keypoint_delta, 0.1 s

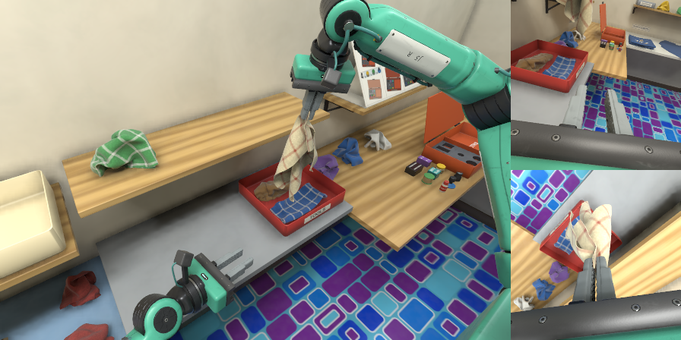R 113 280 566, -14 96 23, -99 -13 -6, 4. L -33 549 383, 70 17 69, 71 0 -71, 24. Base. Camera 1605, 0 61 79, 100 1 0

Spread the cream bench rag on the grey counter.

R499516503511504488502503491 L500500500503500497496500503 B500500500
